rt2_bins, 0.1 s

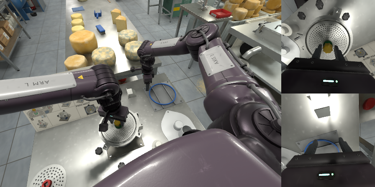R 567 -385 82, 0 0 -100, 91 -42 0, 72. L 378 -86 184, 0 0 -100, 74 67 0, 42. Base. Camera 119 -44 709, 51 -34 -79, -55 -84 0

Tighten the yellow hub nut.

0 128 128 128 128 128 128 88 128 128 128 128 128 132 251 128 128 128
